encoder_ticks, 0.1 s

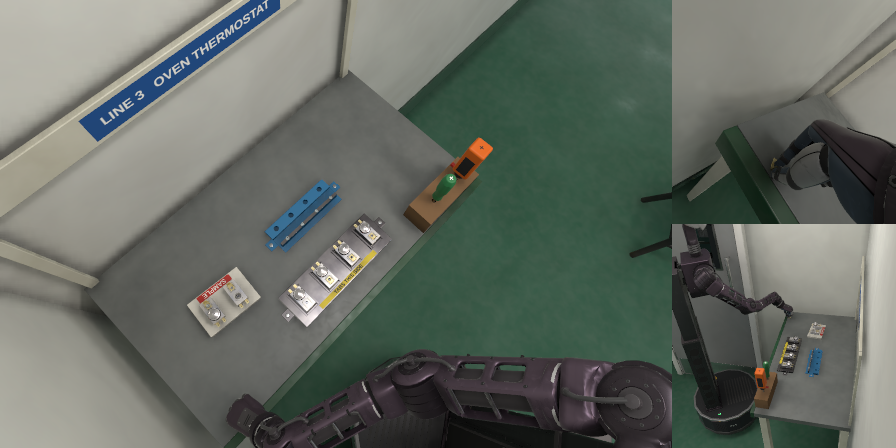R joints 37 -1 -55 53 -5 -60 66, 562 17 836, 0 -1 -100, 98 -20 0, 0, tips 12 33 105, 14 44 106, 6 37 62, -8 33 55, -18 32 50. Torso joints 816. Base. Camera 464 -116 1824, 2 -32 -95, -97 -24 6
2469,2036,1426,2646,1994,1367,2802,0,12,33,105,14,44,106,6,37,62,-8,33,55,-18,32,50,816,0,0,2048

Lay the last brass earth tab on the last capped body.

2466,2048,1429,2676,1998,1349,2796,1,12,37,104,15,39,105,6,37,60,-8,33,53,-17,33,48,816,0,0,2048
